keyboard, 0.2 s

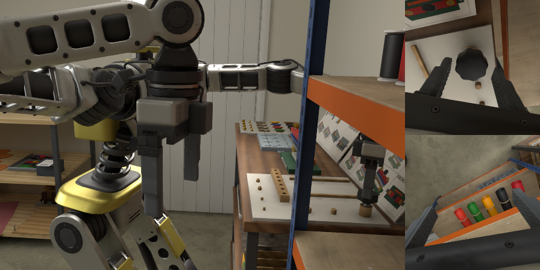R -33 178 432, 0 100 0, 33 0 94, 110. L 401 319 785, -1 100 0, -47 0 -88, 59. Base. Camera 399, 0 24 97, 100 -2 0

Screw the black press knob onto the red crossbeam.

L> f9
